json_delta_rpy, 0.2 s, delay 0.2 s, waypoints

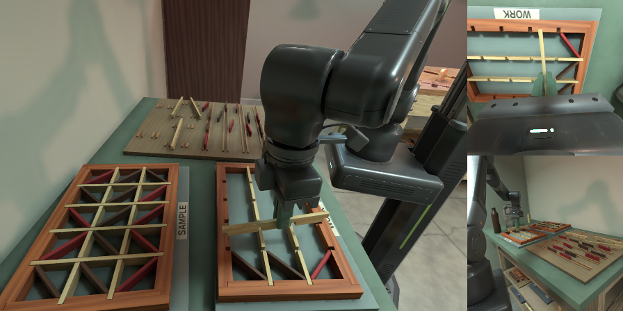R 345 492 74, -9 -3 -100, -37 93 0, 5. Camera 388 796 368, 13 -84 -53, -98 -20 8

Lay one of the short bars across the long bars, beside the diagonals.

{"arm": {"position": {"x": -17.3, "y": 19.9, "z": -7.2}, "rotation": {"roll": -0.3, "pitch": 0.4, "yaw": -5.8}, "grip": 0.00}}
